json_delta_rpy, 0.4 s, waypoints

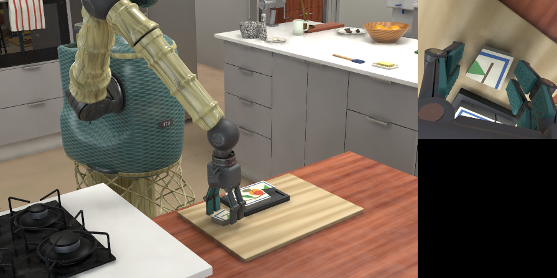R 718 -191 42, 0 0 -100, -99 -15 0, 71. Camera 1804 -1165 818, -71 61 -36, 66 75 -3

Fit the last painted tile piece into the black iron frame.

{"arm": {"position": {"x": 0.1, "y": 0.3, "z": 1.9}, "rotation": {"roll": -0.1, "pitch": -0.2, "yaw": 0.0}, "grip": 0.41}}
